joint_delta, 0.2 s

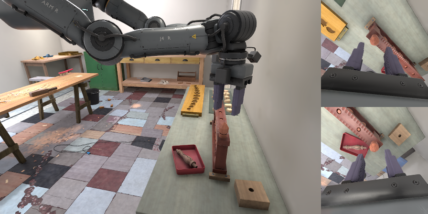R joints 49 -4 -28 51 66 -109 83, 630 -151 917, 0 -1 -100, 81 -59 0, 46. L joints 55 -6 16 39 -84 -107 -67, 631 160 916, 0 1 -100, 55 -83 0, 46. Torso joints 770. Base. Camera 570 -662 1123, -23 90 -38, 97 24 -3

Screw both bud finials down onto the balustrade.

done
